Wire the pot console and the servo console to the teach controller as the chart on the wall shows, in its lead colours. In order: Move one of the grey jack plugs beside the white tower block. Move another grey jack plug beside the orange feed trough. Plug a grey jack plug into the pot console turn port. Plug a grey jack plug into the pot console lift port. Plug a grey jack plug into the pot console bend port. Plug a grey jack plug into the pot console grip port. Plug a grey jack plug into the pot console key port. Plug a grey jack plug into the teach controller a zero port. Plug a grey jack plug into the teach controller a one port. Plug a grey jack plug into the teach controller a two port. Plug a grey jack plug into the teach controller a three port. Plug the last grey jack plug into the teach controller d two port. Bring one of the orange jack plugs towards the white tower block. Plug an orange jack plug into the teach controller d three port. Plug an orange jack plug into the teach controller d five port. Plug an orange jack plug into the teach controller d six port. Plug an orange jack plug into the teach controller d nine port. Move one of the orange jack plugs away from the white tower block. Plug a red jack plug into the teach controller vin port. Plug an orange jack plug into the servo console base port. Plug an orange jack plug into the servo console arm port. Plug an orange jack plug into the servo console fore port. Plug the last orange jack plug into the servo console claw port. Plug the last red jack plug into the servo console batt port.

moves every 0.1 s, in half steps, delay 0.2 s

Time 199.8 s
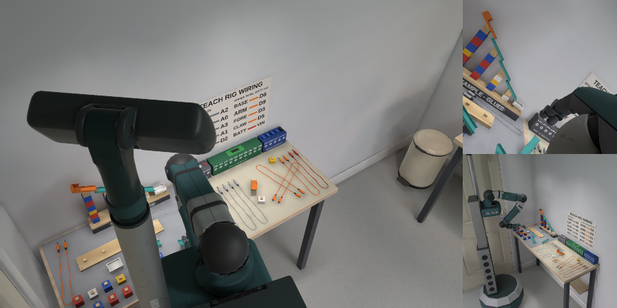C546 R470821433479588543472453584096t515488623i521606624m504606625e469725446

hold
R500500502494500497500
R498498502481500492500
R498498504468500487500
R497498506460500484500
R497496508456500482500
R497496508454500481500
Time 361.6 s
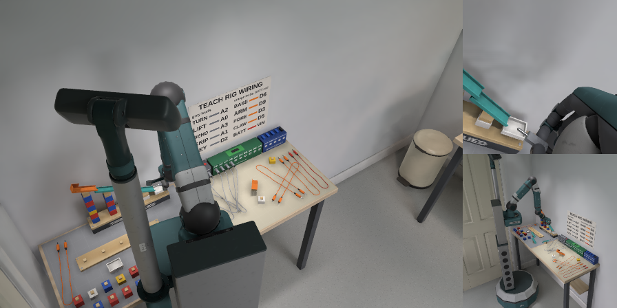C546 R445819515488599498484500599000t517536605i519555607m507545563e464681475

R593508564500526500500
R595508564500526500500
R595512562500524500500
R595516558500522498500
R595522556502522498500
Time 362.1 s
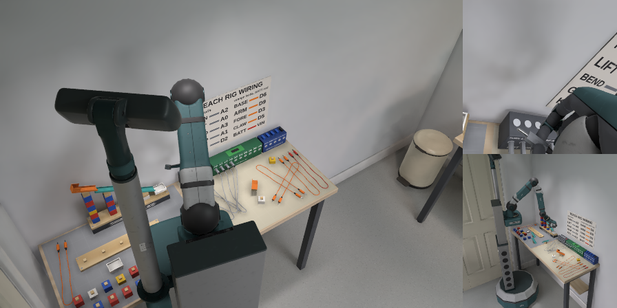C546 R467821531487599500508501600000t517536605i519555607m507545563e477684481

R594528552502522500500
R592534551502520500500
R592538549500518498500
R591540547498520500500t504514493
R591542545494524505500
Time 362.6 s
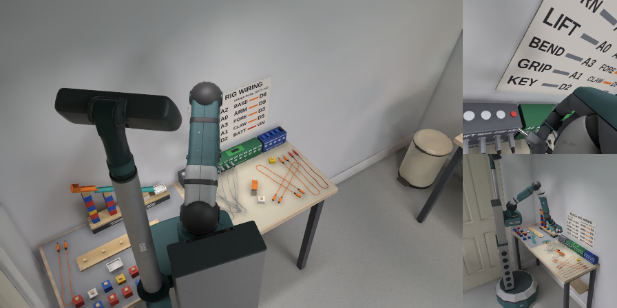C546 R488828544488599503525500597000t517536605i519555607m507545563e490693488

R587544543489530511500
R579544540482536518500
R568540535476540521500
R558536530474540523500
R549534525474540521500
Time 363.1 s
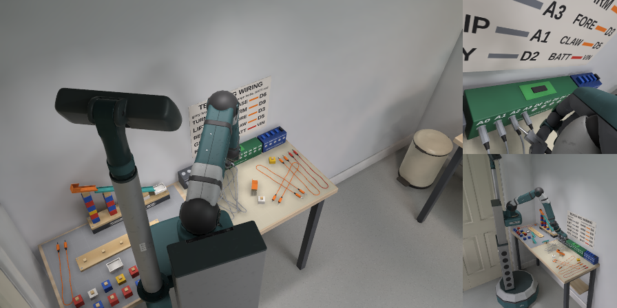C546 R509839555478597496549515586000t519536605i519555607m507545563e501706493

R545532523474542521500
R539536526474540519500
R533542531474538517500
R516548535479528512500
R498548536488512505500
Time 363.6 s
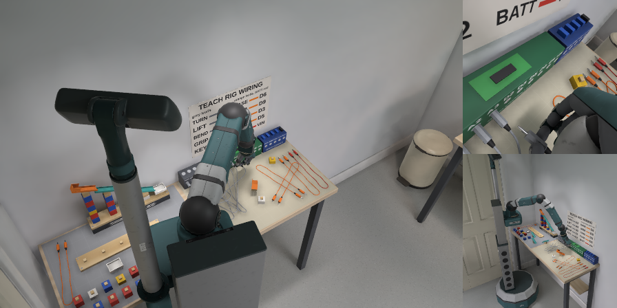C546 R519848562456589485570544556000t519536605i519555607m507545563e508724497

R491536527496502502500
R493516513
hold
hold
hold
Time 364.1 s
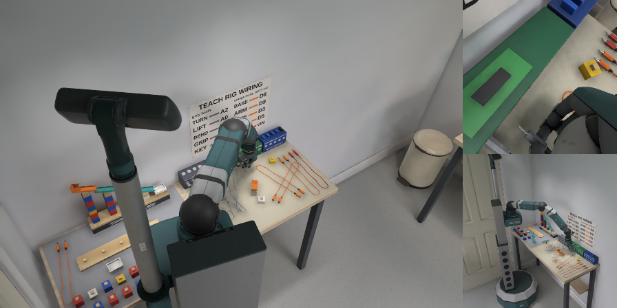C546 R519857568451585482572552546000t519536605i519555607m507545563e507737499

R497504506498496500500
R493506513496492500500
R490506515496492500500t501514494i503486491
R490502515
R490500515500498500500
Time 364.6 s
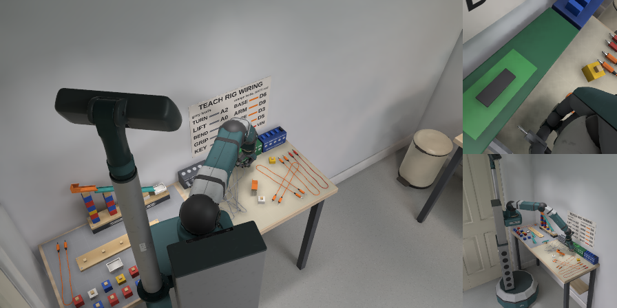C546 R518858570451585479571552547000t519536605i519555607m507545563e506741500

R491500513500498500500
R495500509500498500500
hold
hold
hold
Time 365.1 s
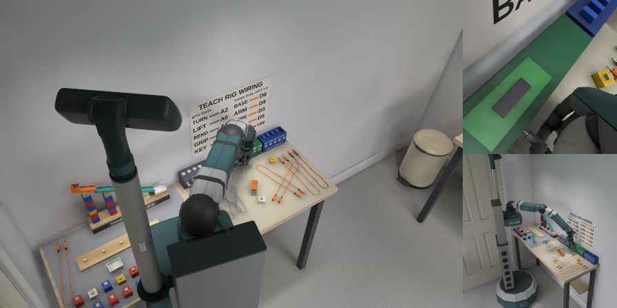C546 R516858572451585478570553549000t518536606i519555607m507545563e505744500

R493500507500502500500
R489500511500504500500
R487502513
R490500515
R491500513500500500500
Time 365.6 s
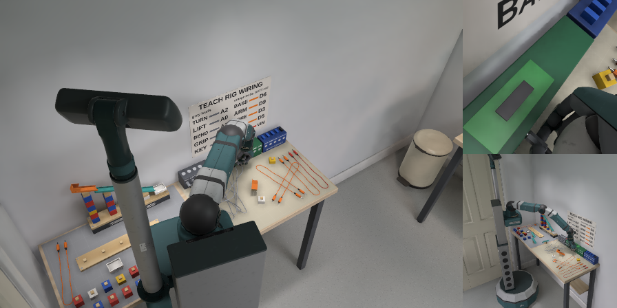C546 R515858574451584479570553547000t517536606i519555607m507545563e505745500

R491500511
R495500507
hold
hold
R500500500
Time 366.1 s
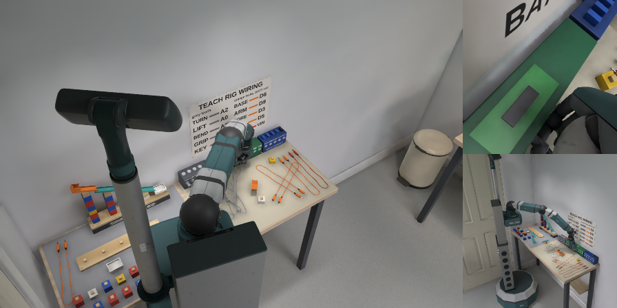C546 R515858575450584479570553547000t517536606i519555607m507545563e504747500

R502500496t503510495i502489493
R502500496t501504498i501496498
R502498500500500500500t499499500i499501500
R508486501500502500500t498496502i497503500
R520468498500504500500t499495501i499504499
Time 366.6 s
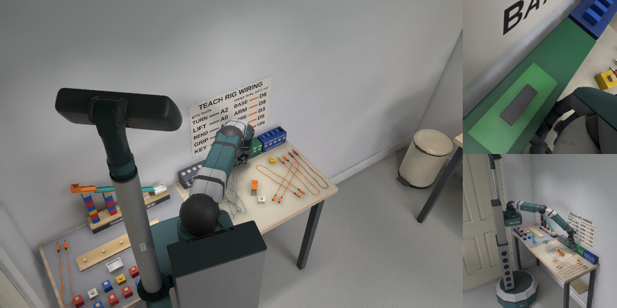C546 R515858574451584479570553547000t518535606i520556608m507545563e504745500

R530448483t500493500i499509499m500499505
R526438463502500500500t500497499i499506500m500499506
R488442445506488497500t501500500m500500506
R446454429509472493500t501501500m499500508
R419470422513458491500t501503499i501497499m499500505
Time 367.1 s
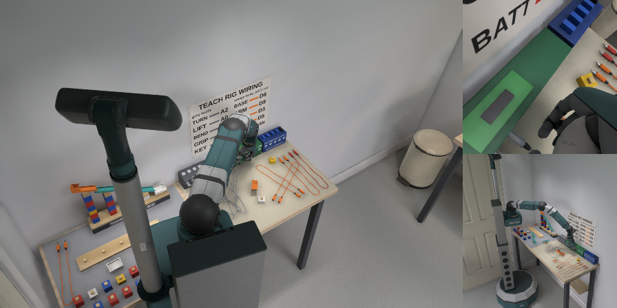C546 R520847570451585481571552547011t517528606i518565607m507544567e507726498

R413482421515452488500t500503500i500497500m500500504
R415492423515452488500t501505499i501496499m500500501
R418498426515452488500t500503501i500497501m500500501
R420500430515452486500t500503499i500497499m500500499
R420500432515452486500t500501501i500498501m500500501
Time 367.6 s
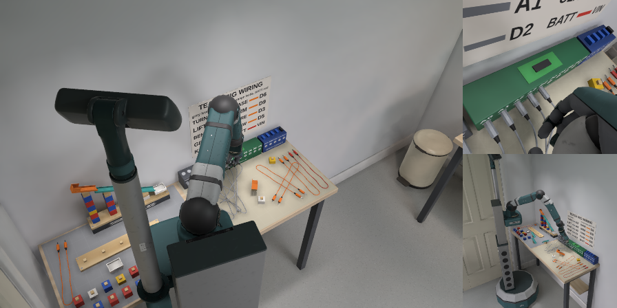C546 R500841550468592477551537577005t518533606i518562607m506544574e496705494

R422500432515454486500t500500499i500497499m500500501
R423500434517454486500t500505497i501493497m500500498
R425500434517454486500t500500499i500498499m500501500
R425500434517452486500t501504498i501496498m500500498
R422504432517452486500t500498501i500501501m500500502
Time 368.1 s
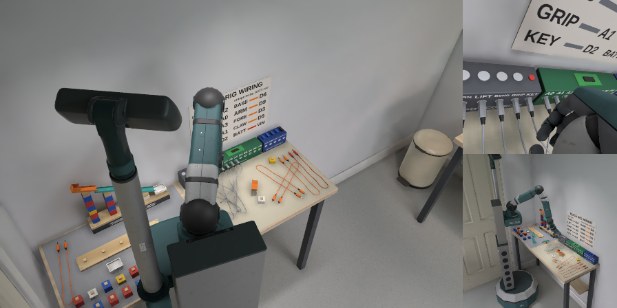C546 R482841532490598482516519597000t518537604i519556606m506543573e484699492

R420510430517450486500t500504499i500496499m500500499
R420522426517450486500t500502502i500498502m500500502
R422536428517452488500t499503502
R435554437513462493500t499502502i500497502
R451568451510472495500t500503501
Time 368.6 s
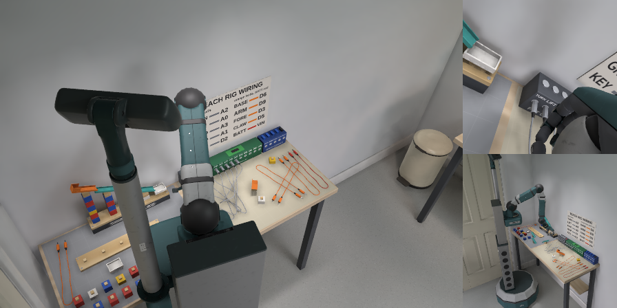C546 R463844515508600498473504596000t518539605i519554607m506543573e468704493

R475574473t500501499i500498499
R493572489t501507496i501493496m500500498
R504558496t502513492i503488492m500500497
R508544497500502500500t503516490i504485490m500500497
R511524493500504500500i503486490m500500497
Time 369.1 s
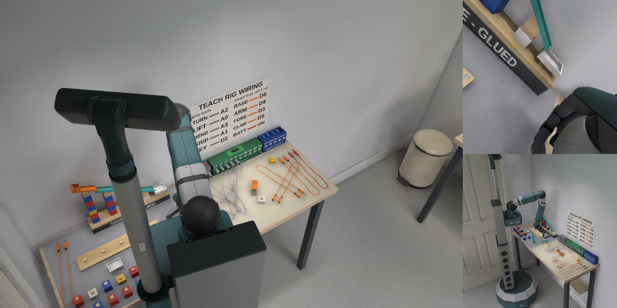C546 R456863507511599505458500591000t517541606i519551607m506543573e460724498

R515508490m500500497
R517500488500504500500m500500497
R517500488500504500500t503516489m500500497
R515500488500504500500m500500497
R515500490500504500500m500500497
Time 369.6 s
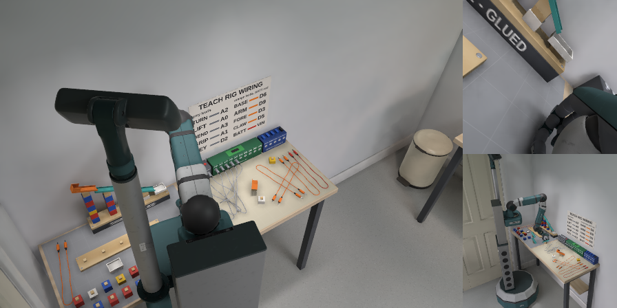C546 R459866504511599505461500592000t518541606i520551607m507544568e463728499

R515500490500504500500m500500497
R515500492500504500500m500500497
R515500492500504500500m500501498
R512498495500504500500
R500498496500500500500m500501499
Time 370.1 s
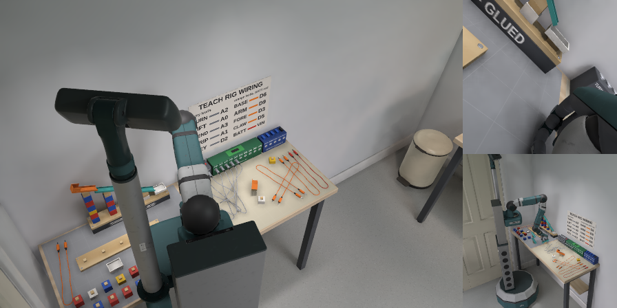C546 R463866502511599504464500593000t518541606i520551607m507544564e465729500

R486494498500496500500
R480484498500494500500
R482472500500494500500
R486456498500494500500
R485442496500494500500
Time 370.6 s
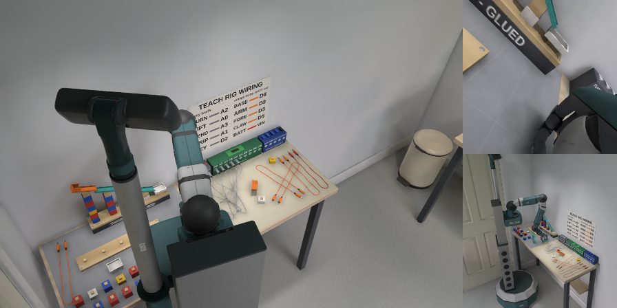C546 R460863501511599505461500592000t518541606i520551607m507545563e463725499

R485440496
R488448497500496500500
R494470499
hold
hold
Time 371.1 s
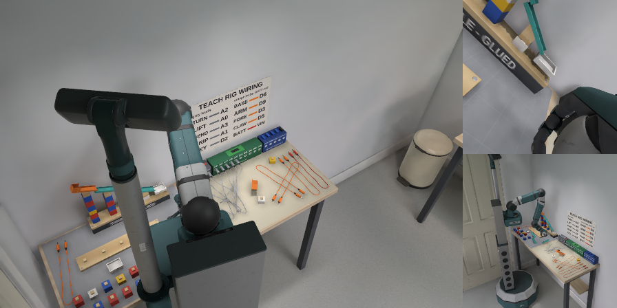C546 R458850500511599505458500591000t518541606i520551607m507545563e461712495

R498500500
R496500496t502515491i502487492m500501499
R481498476500494502500
R465498453498490504500i503487491
R441500436499482506500t502511493i502491494m500499503
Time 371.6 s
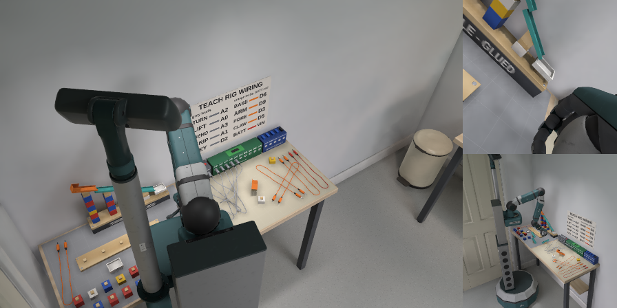C546 R456849498510599505456500590000t518542606i520551608m507546562e459712494

R422500432497478508500t501502497i500500498m500498507
R407500440495476509500t500494500i499507500
R398500451495476511500t500495500m500499508
R391500461495478511500t500492502i499508501
R388498468493480511500t500494500i499506500m500500505
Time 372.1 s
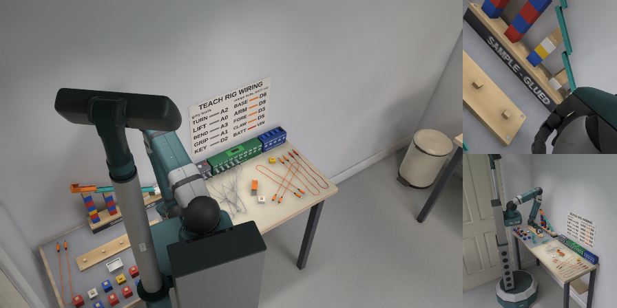C546 R436849483503600504440499580000t517538606i519556607m507544569e439714485

R386498470491484511500t500494501i499505500
R386498470491486511500t500495500i499505500
R388500472491488511500
R388498472491490509500t500496500i500504500
R388498472491490509500
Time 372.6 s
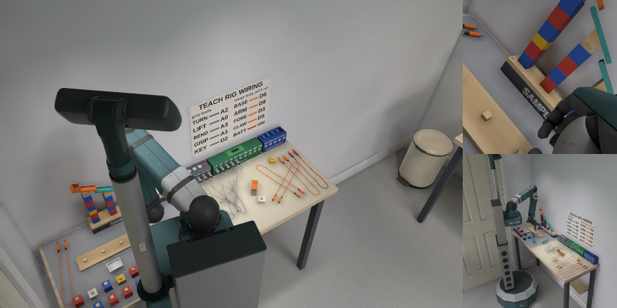C546 R404849476493600496429498570010t517529607i517565608m507543574e422711469

R388498470491492509500t500496500i500503500
R388500472491494507500
R389502478491496507500t499497500i499503500
R388506486491498507500
R389508496493500507500t499498500i499503500
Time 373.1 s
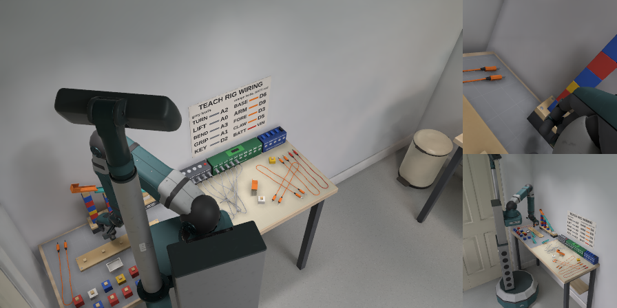C546 R378850470488599488425499566016t517525607i517568608m507543574e413711457

R390512508492502505500i500502500
R395516515494502505500t500498500
R411516517496502504500
R433512517
R463506512
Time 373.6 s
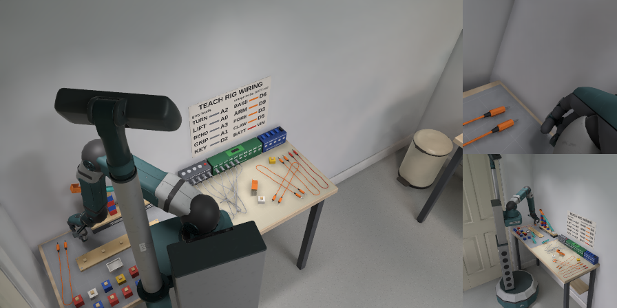C546 R350853472484597482426500567020t516523607i517571608m507543574e408719452

R485500508
Ri499505500
Ri499507500
R490500503498500498500i499508500
R483510496502494496500i499510501
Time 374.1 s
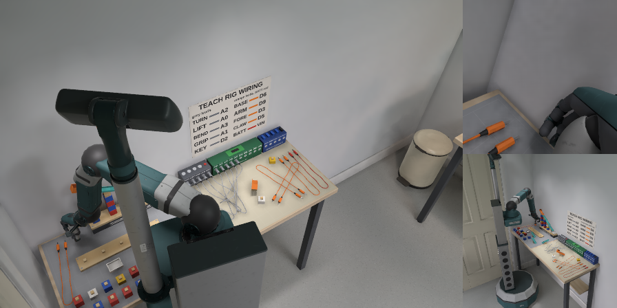C546 R346854473483597483426498567017t516522607i517566607m507543574e407722452

R474524487505484491500
R465538478509476489500i498511501
R463544474511474487500
R474542481507482489500i499508500
R485536488503490494500
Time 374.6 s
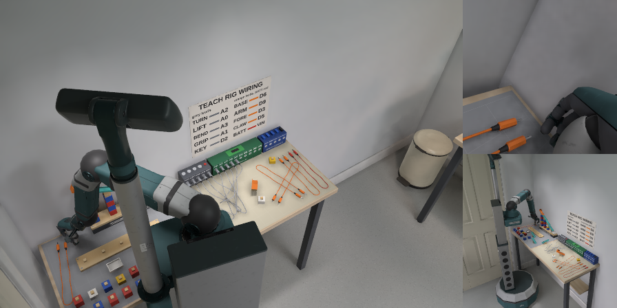C546 R341862469491599489416498554021t516522607i516574608m507543574e405729450

R491524493i500503499
R496514496t501505500i500498500
R498506500i501496500
Rt500504499i500495500
R502502502t500501500i501495500
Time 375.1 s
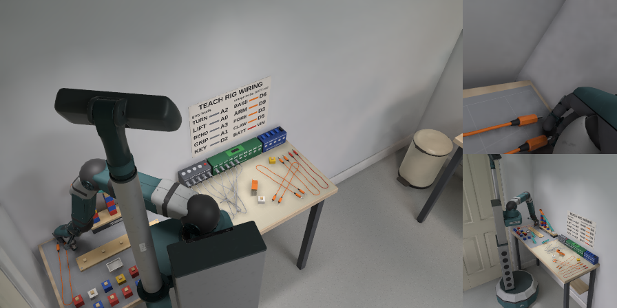C546 R340867468493599490414499551019t517525607i516574608m507543574e404735449

R504500504i501495500
R504500504i501495500
Rt499495500i500495500
Ri500495500
Ri500495500
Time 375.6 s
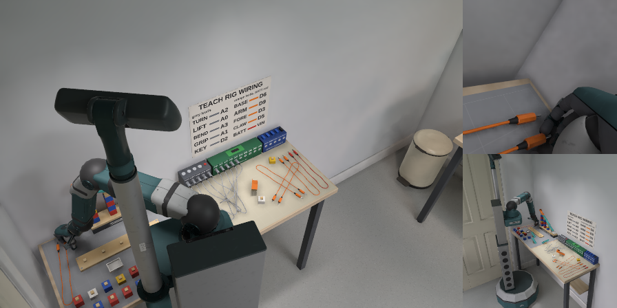C546 R341867469493599490414500552015t517525606i517566608m507543574e404734449

Rt500498500i501495500
Ri501495500
R500498500i501495500
Ri500495500
R500496500i500495500
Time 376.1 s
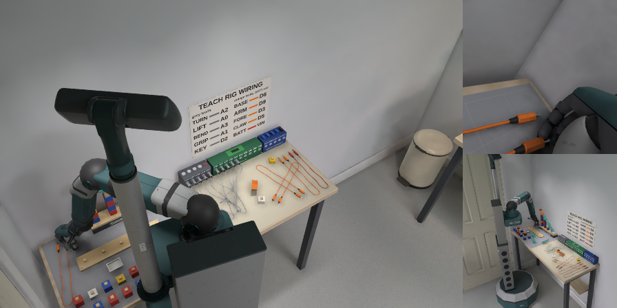C546 R341867469493599490414500552014t517522606i519559608m507543574e404734449

Ri500495500
Ri501495500
Rt500502500i500498499
Rt501510498i502493495m500500498
Rt500505500i500498500m499500500
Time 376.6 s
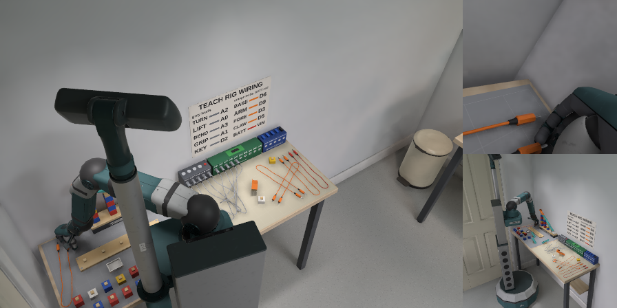C546 R341866469493599490414500552011t517522606i519553608m507543574e404734449

Rt501505500
Rt501502499i500499500
Rt501510497i501491495m500500497
Rt501510496i502490494
Rt501508497i501493495
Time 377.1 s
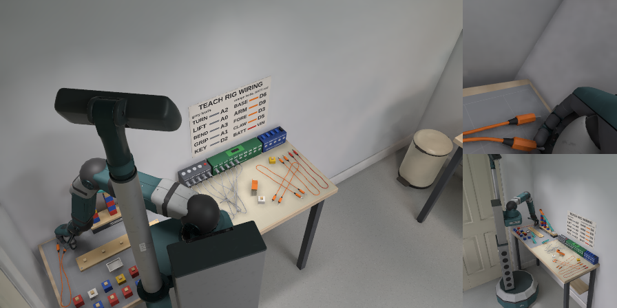C546 R341866469493599490414500552002t518530606i520550607m506543573e404734449

Rt501507498i501494496m500500497
Rt500505498m500500497
Ri502492494m500500497
Rm500500497
R500498500
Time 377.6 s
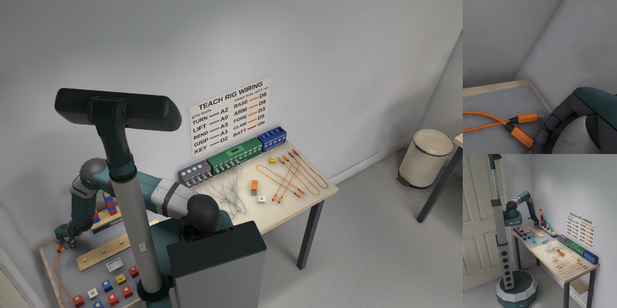C546 R341866469493599490414500552000t518535606i520548607m506544568e404734449

Ri502491494m500500497
R500498502
R502498502m500500497
R509498507500502500500
R518500514500504500500
